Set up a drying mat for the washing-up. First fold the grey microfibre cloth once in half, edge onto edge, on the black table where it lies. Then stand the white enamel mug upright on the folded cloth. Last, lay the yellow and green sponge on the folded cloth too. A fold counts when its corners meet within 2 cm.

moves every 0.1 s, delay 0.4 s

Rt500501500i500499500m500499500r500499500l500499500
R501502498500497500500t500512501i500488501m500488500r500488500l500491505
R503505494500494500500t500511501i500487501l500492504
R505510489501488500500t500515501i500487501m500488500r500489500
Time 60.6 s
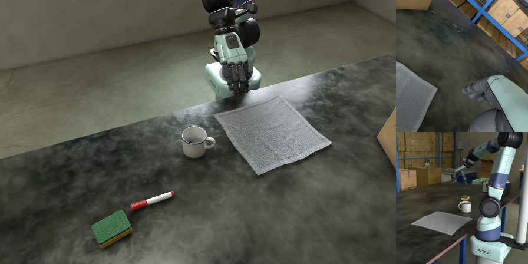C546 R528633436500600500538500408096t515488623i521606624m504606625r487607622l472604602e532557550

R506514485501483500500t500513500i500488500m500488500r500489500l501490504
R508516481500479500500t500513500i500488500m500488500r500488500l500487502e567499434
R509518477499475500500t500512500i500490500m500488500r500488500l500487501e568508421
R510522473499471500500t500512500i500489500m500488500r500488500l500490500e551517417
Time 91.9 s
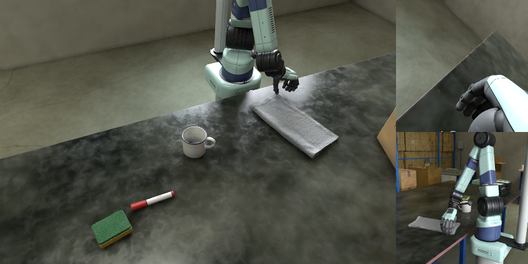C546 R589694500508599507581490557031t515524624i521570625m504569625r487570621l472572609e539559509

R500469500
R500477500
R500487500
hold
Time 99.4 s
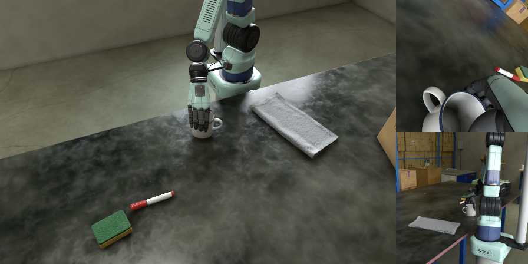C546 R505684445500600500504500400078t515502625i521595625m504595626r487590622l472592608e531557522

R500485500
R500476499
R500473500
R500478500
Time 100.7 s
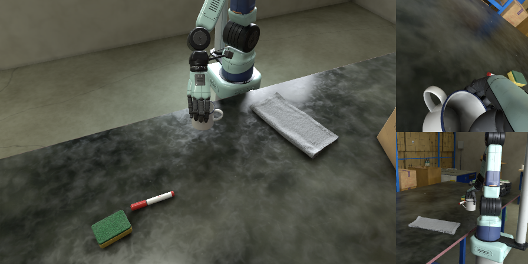C546 R505673445500600500504500400075t515503625i521594625m504593625r487589622l472591609e539555529

R542484513500482499500
R545486515500481500500
R547490515500480500500
R548493515500480500500
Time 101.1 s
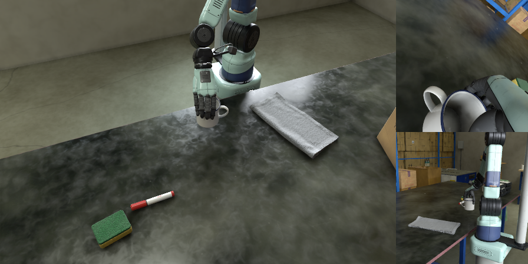C546 R513669447500600500516500401075t515503625i521594625m504593625r487589622l472591609e544555535

R548496514500479499500
R547498515500480499500
R547499515500480499500
R547500515500480500500
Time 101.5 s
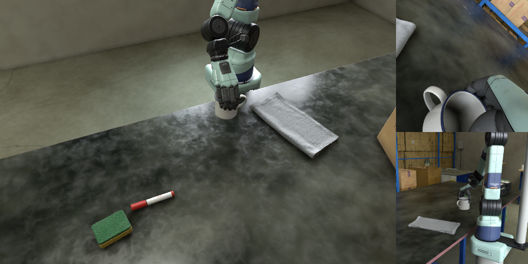C546 R531665453499600500541500409075t515503625i521594625m504593625r487589622l472591609e551555544

R547500515500480500500e505502510
R547501515501480499500e503502507
R547504515500480499500
R547510514500480499500
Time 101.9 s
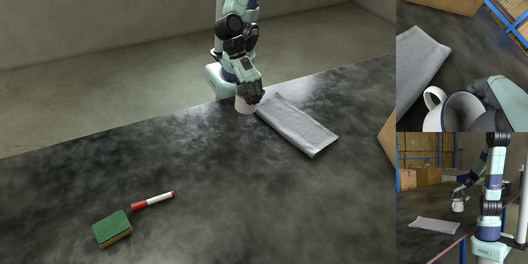C546 R549664459500600499563500423075t515503625i521594625m504593625r487589622l472591609e554556551

R547519514500480500500
R545526514500481500500
R539528513500483499500
R532526511500486499500
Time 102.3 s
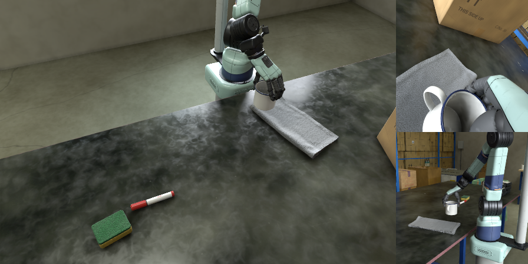C546 R567666464500600500582500442075t515503625i521594625m504593625r487589622l472591609e554557552

R520520506500491499500
R511515503
R504511501500499500500
R501509501
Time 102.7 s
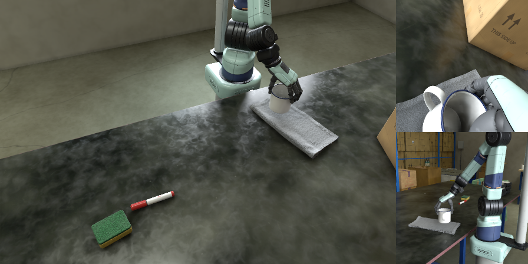C546 R582676469500600500593500462075t515503625i521594625m504593625r487589622l472591609e547555541

R500505500
hold
R500500500
hold
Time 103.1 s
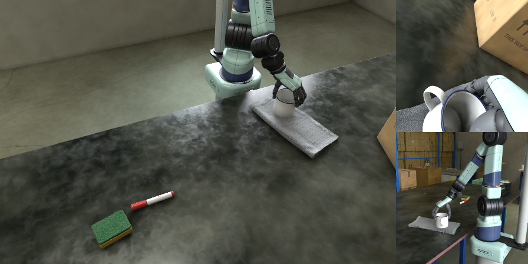C546 R585681470500600500594500466075t515503625i521594625m504593625r487589622l472591609e545555534

hold
Rt501513500i500492501m500494500
Rt501500500i500499500m500499500
Rt500498500i500502500m500502500r500502500l500502499
Rt500497500i500504500m500505500r500505500l500504498
Rt500492500i500510499m500511500r500511500l500513494
Rt500488499i499510499m500512500r500515500
Rt500487497i499508498m500508500
Rt500494499i500502500r500507500l500503498
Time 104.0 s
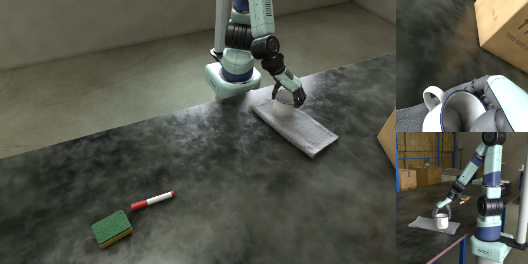C546 R585682470500600500594500466081t515500624i522596625m504595625r487590622l472591608e544555533

hold
hold
hold
Ri500499500
